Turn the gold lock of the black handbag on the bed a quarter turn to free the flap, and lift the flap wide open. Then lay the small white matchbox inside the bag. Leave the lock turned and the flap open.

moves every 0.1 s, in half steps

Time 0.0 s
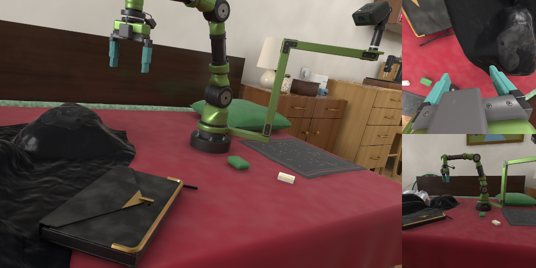C517 R449525467500600500404500527094e508468517

R500500500500500500495
R505506489500506500500
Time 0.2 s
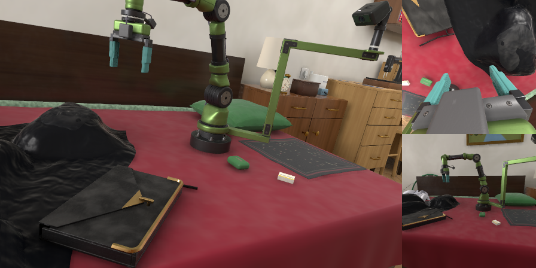C517 R449525467500600500404500528094e508468517

R513514470500518500486
R524524446500532500500
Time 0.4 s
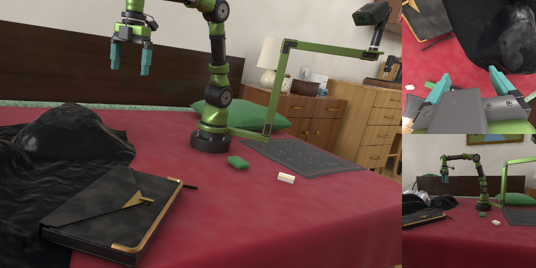C517 R450527463500600500407500536084e508469516

R533532423500546500478
R540538408500554500500
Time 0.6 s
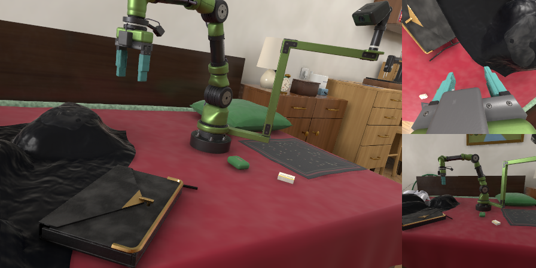C517 R454531454500600500415500553070e507470513

R544542401500560500488
R545546397500564500500
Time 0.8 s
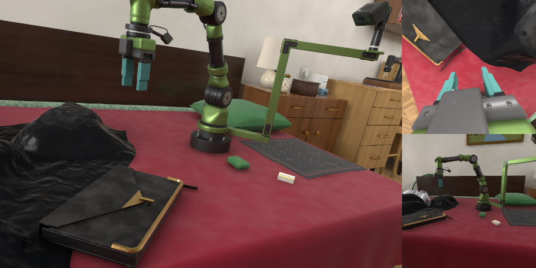C517 R459536443500600501429500571058e505472507

R543548397498564500488
R544550399498566502500
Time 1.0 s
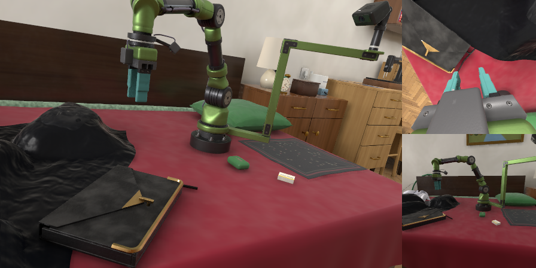C517 R464541431500600500448500586046e504475499

R544554401500570502494
R542558403498564500500
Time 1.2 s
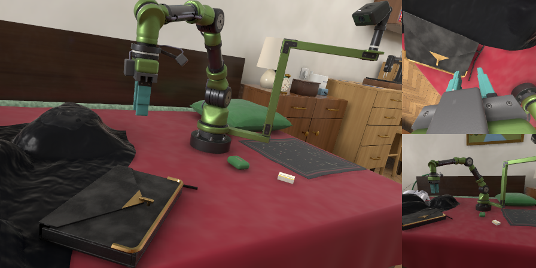C517 R469547421500600501472499596040e504479491

R539564406498550500494
R538572410498540500500
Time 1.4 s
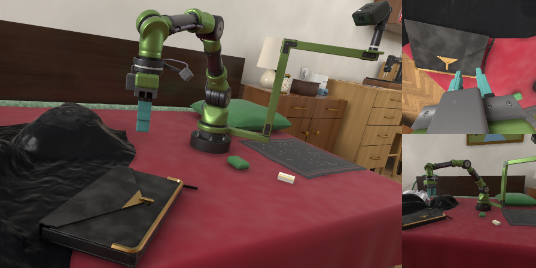C517 R474555410500600501489499599034e504485483

R535578415498538500492
R531576423498538502500
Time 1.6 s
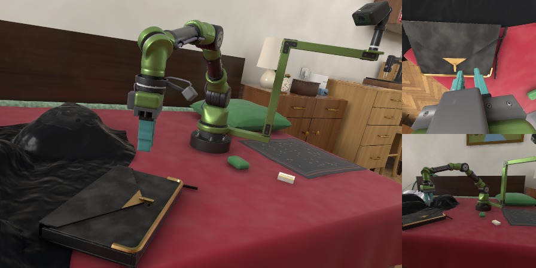C517 R478563401500600500503500600026e504492475

R527570430500536502500
R522556447500528500500
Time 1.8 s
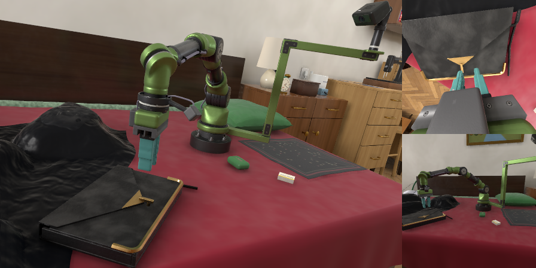C517 R480569396500600501513499599026e506501468

R514540464498520500500
R505522479498512500500
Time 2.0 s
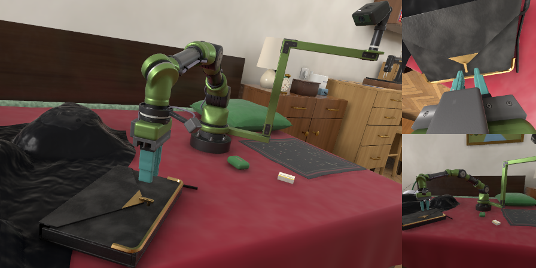C517 R482574391500600500522500598026e506506465

hold
hold
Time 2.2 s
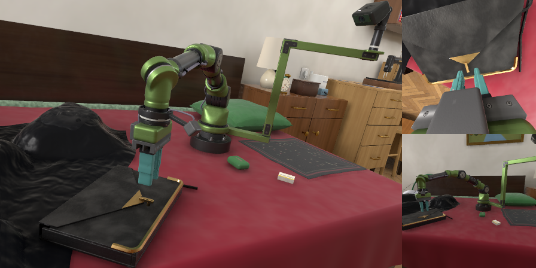C517 R482575391500600500523500597026e506508464

hold
R500500500
R502504498
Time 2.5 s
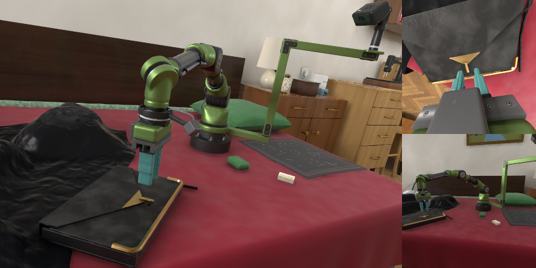C517 R482575391500600500523500597026e506507464

R506520493500498500500
R510534490
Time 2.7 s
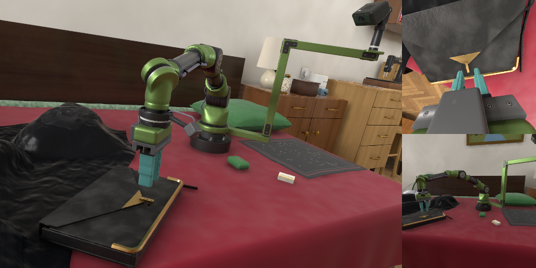C517 R483576390500600500522500597026e506508463

R510540490500498500500
R508538493
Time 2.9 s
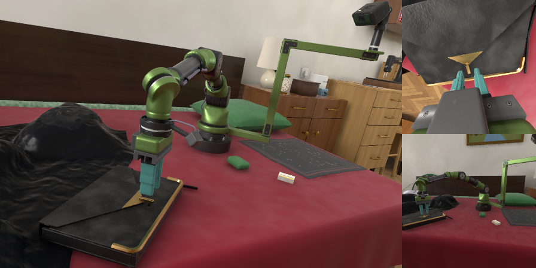C517 R484581389500600500522500598026e506511462

R503534497
R500528498500500500474
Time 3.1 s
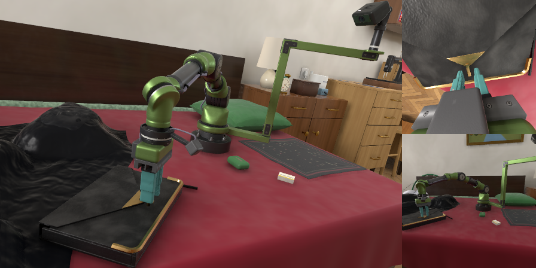C517 R484585388500600500521500598026e506512461

R500514500
R500504500
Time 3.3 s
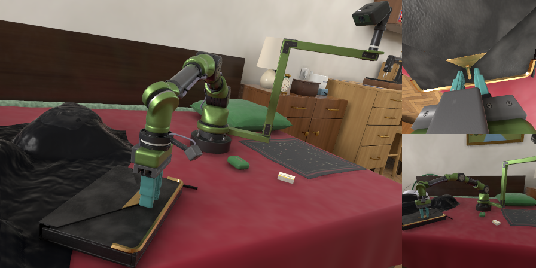C517 R484587388500600500522500598026e506513461

hold
hold
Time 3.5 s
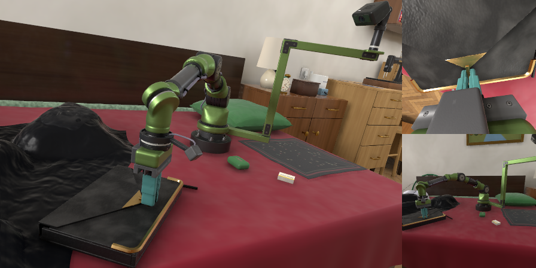C517 R484587388500600500522500598008e506513461

hold
R500500500500494500500
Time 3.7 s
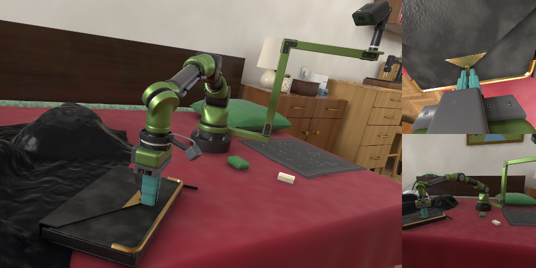C517 R484587388500600500522500598008e506513461

R500500500500478500500
R500500500500458500500
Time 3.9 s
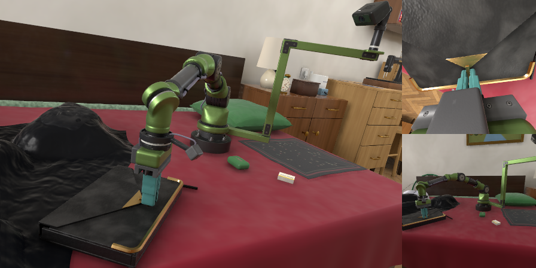C517 R484587388500600500515500599008e506513461

R500500500500432500500
R500500500500410500500
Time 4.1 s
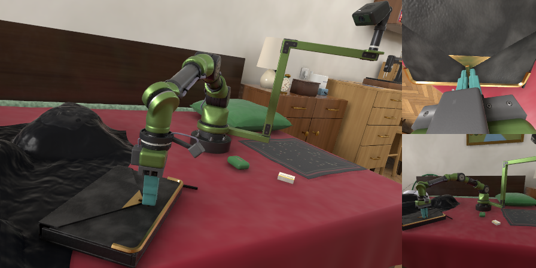C517 R484587389500600501490500600008e505513461

R498500500498398500500
R498500498498392500500
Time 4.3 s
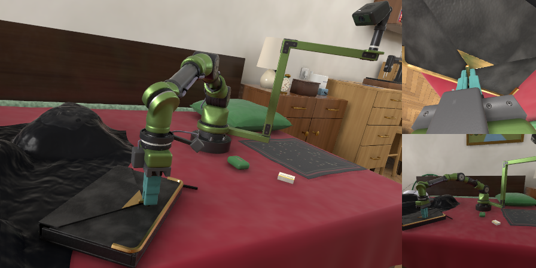C517 R484587389500600500454500589008e504513462

R500500498500390500500
R500500498500396500500
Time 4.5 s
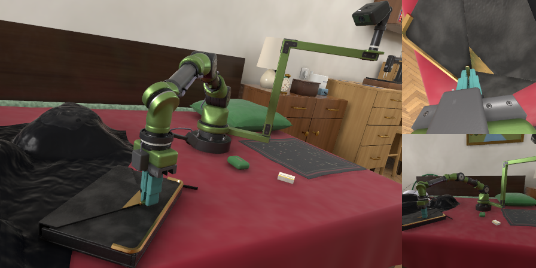C517 R484587389500600501422500563008e503513462

R500500498498414500500
R500500498498436500512
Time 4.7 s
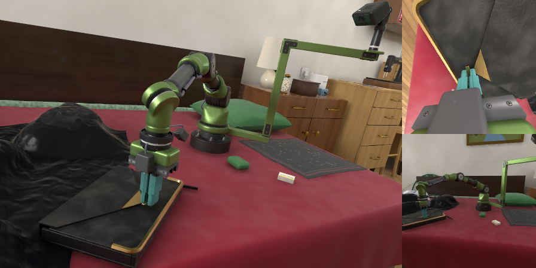C517 R484587389500600501406500534008e502513462

R500500498498466500500
R500500498498488500500
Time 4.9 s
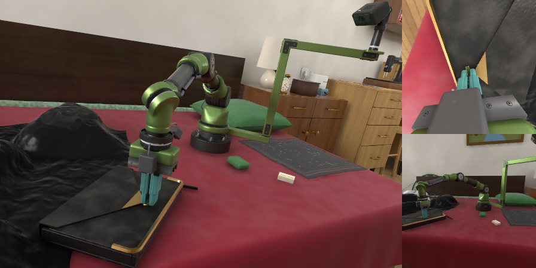C517 R484587389500600501402500521008e501513462

hold
hold
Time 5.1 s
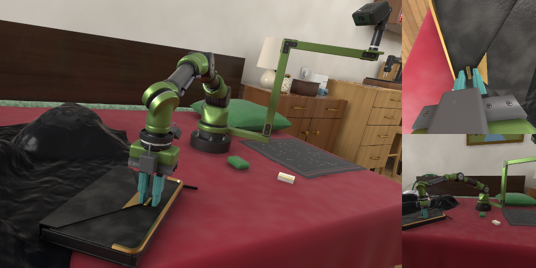C517 R484587388500600500402500519020e501513462

R500500500
R500498500500500500517
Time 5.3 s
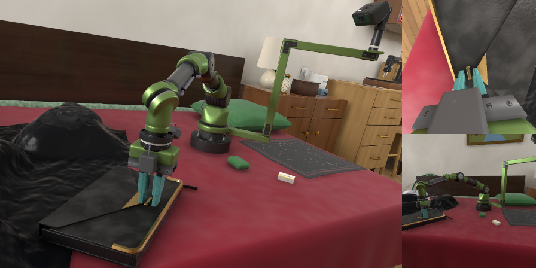C517 R484587388500600500402500519020e501513463

R497486503
R492476508501502504520
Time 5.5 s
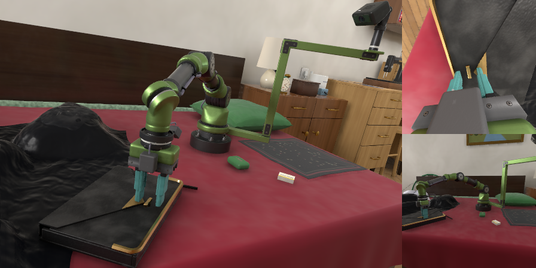C517 R484585389500600500402500519037e501512463

R480484518502502509500
R472496527502502511509
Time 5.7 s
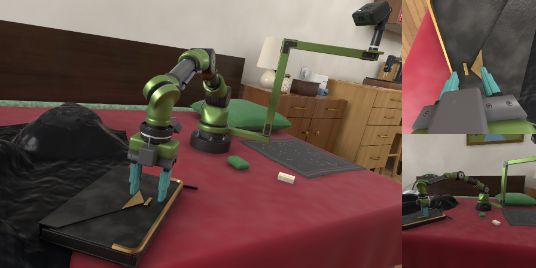C517 R482583390497600501402497520054e502510464

R467504532502502511500
R469506530502502511500
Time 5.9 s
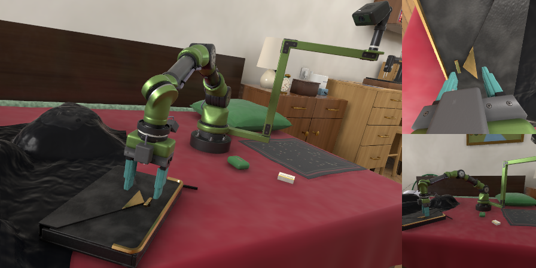C517 R478584394493600501402493520060e501506466

R474508525502502509500e491484514
R479506520503502507500
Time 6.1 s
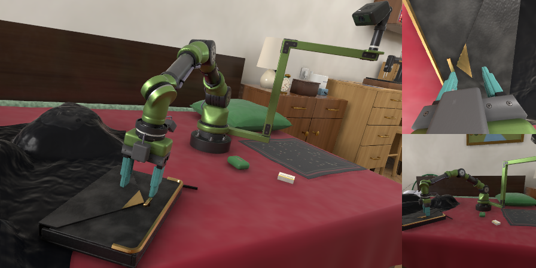C517 R476584396490600501403490521060e501504467

R487506514
R497500503
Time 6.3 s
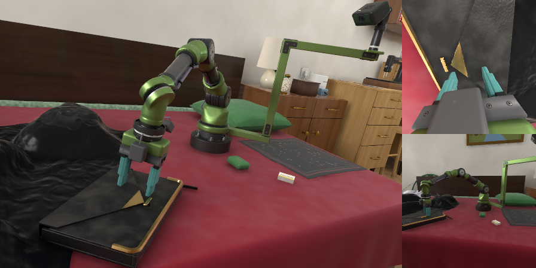C517 R474585398488599503403488521060e500504468

hold
hold
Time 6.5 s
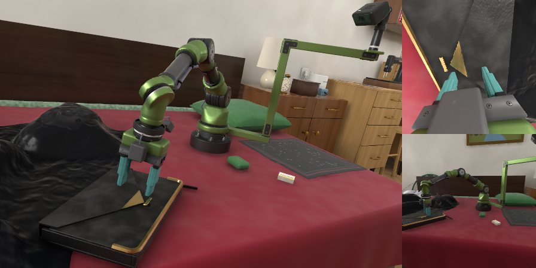C517 R474585398488599503403488521060e500504468

R500510500
R498518500
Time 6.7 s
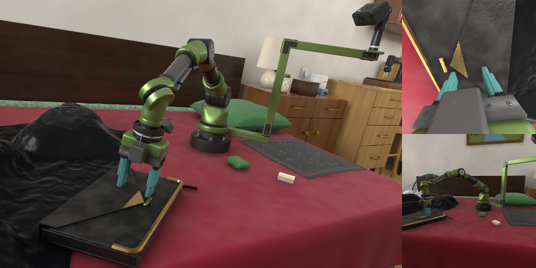C517 R474586398488599503403488521060e500504468

R496518499
R497512497
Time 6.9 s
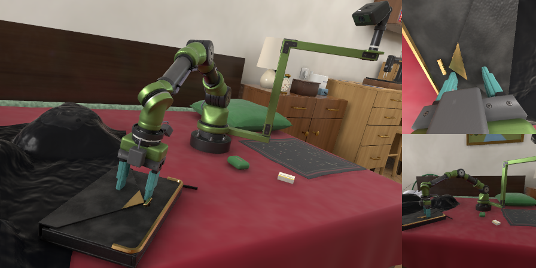C517 R474588398488599503403488521060e499505467

R495506497
R491506496
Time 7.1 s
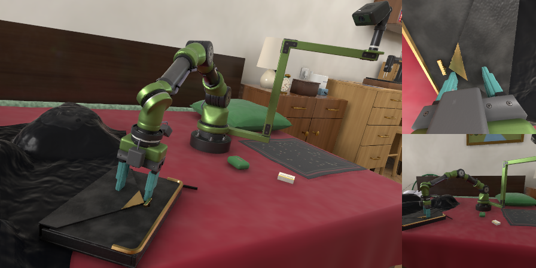C517 R473588398489599503403488521060e499505467

R491504496500500502500
R492500498501500506500
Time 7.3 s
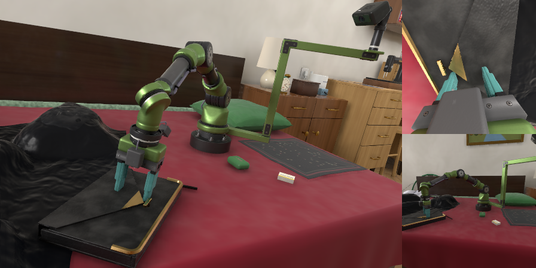C517 R473588398489599503403488520060e499506467

R492490498501500515500
R492478498503502523500
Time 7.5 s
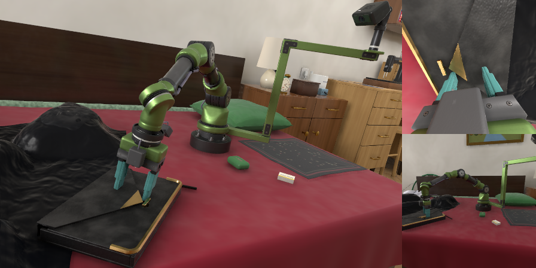C517 R472587397483598504404482520060e500506467

R494466499506502528500
R494456499507500532500
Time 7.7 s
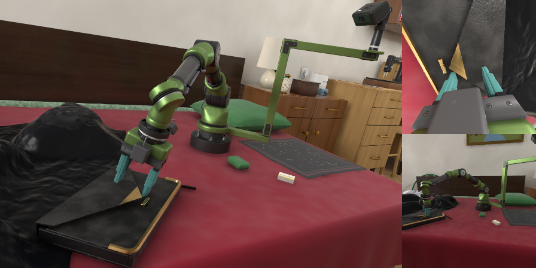C517 R472583397472596506406471520060e504504466

R490448500507500532500
R485444503505500532500
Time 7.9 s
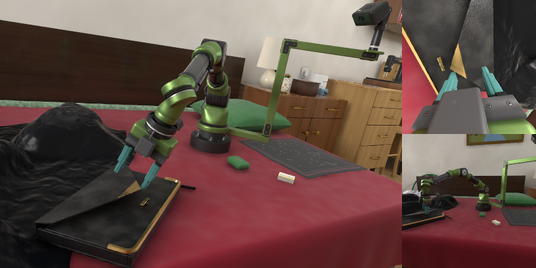C517 R471577397461592509410460519060e509503465

R476442505504502528500
R468444507505502524500
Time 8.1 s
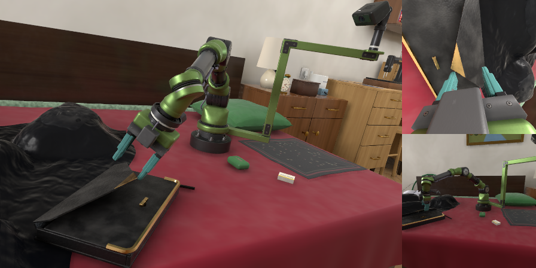C517 R468570398452587510415451519060e512502466

R457450509503500515500
R451458510
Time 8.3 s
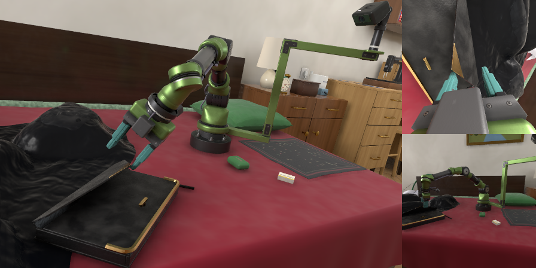C517 R465566399449585511417447518060e513501466

R446462511
R449468509
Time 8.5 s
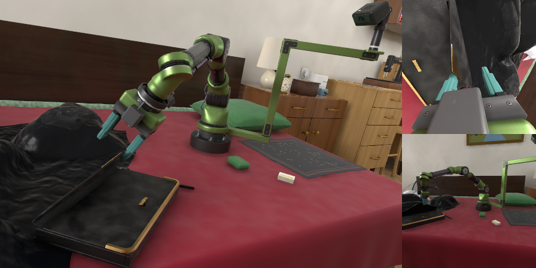C517 R458561400448585511417447518060e510500467

R445476510
R438484513
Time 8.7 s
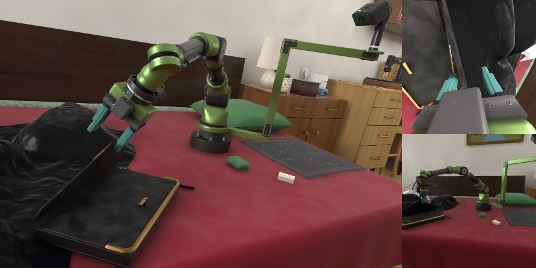C517 R451559401448585511417447518060e508500468

R433490514
R433496514
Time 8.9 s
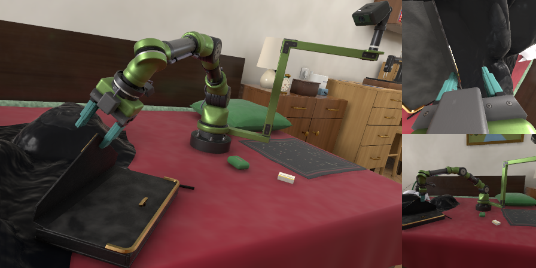C517 R444558403448585511417447518060e504501468

R433504514
R435510515
